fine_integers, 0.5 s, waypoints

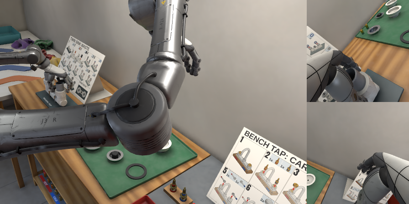R 667 -140 489, 0 0 -100, 100 0 0, 104, tips 9 -10 133, 25 112 135, 7 113 135, -11 113 131. L 436 592 109, -2 -1 -100, -97 25 2, 62, tips 12 -12 134, 25 -89 136, 7 -90 135, -11 -44 71. Base. Camera 239 -785 843, 42 75 -51, 88 -46 5
66735,-14049,48936,-22199,-22209,47,10370,876,-995,13308,2489,11223,13492,652,11267,13535,-1138,11307,13135,43631,59166,10855,19083,-24675,-168,6161,1224,-1192,13402,2547,-8927,13553,732,-9018,13539,-1058,-4356,7109,0,0,0

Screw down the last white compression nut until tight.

66768,-14037,48928,-22206,-22217,23,10370,877,-993,13308,2491,11221,13493,655,11266,13535,-1140,11305,13136,43822,59037,11041,28856,-12310,122,6158,1257,-1198,13407,2546,-8902,13553,732,-9012,13543,-1060,-4356,7141,-1,4,1
